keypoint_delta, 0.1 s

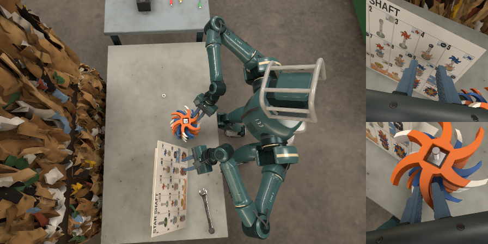R 82 1123 327, -40 82 -40, -70 1 71, 17. L 21 1015 77, -69 71 -17, -23 0 97, 31. Base. Camera 1332, 1 97 26, 100 -1 0

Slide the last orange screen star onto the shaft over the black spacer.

R500502500509499490490500510 L500500500 B500500500
